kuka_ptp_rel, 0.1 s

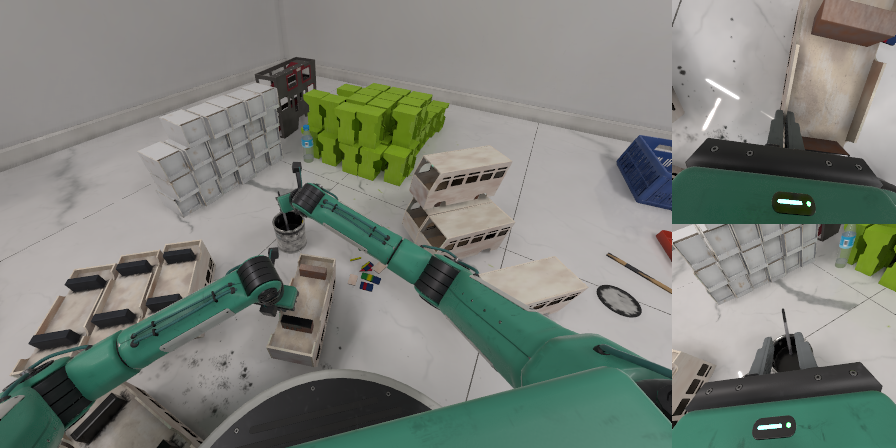R joints 50 10 -53 71 15 -48 34, 821 5 258, 79 28 -54, 34 -94 1, 32. L joints 42 28 -68 110 40 -91 48, 496 60 148, 19 -8 -98, -38 -93 0, 4. Torso joints 13. Head -11 45. Camera 133 -16 807, 69 -14 -71, -20 -98 0

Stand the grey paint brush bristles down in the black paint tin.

R: PTP_REL {A1 0.11, A2 1.06, A3 0.29, A4 3.08, A5 0.51, A6 -2.35, A7 0.24}
L: GRIP(0.0)
